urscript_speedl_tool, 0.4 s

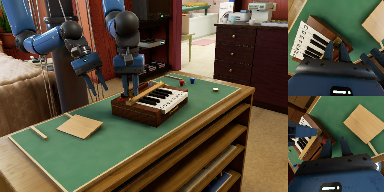R -167 306 814, 40 86 -32, -90 29 -33, 31. L -57 309 794, 0 100 0, -99 0 12, 22. Base. Camera 423, -2 38 92, 100 5 0

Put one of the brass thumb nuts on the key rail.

speedl(in_tool([-0.015, 0.034, 0.027, 0.03, 0.06, -0.53]), a=5) # right
rq_move(171) # right
speedl(in_tool([0.008, 0.011, 0.007, 0.00, 0.00, -0.09]), a=5) # left
rq_move(255) # left
set_base([0.000, 0.000, 0.000])
